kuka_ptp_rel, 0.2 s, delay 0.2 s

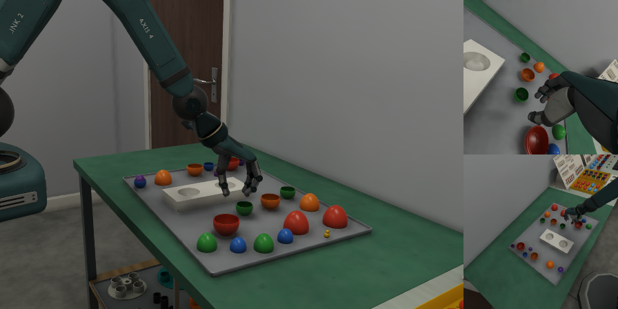R joints 26 24 124 -5 0, 520 -207 85, 0 1 -100, 90 -44 0, 32, tips 15 23 125, 24 70 126, 6 70 125. Torso joints 599. Base. Camera -111 -878 440, 65 71 -28, 75 -67 3

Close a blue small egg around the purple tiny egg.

PTP_REL {A1 3.13, A2 3.42, A3 -5.90, A4 2.42, A5 0.11}
GRIP(31.6)
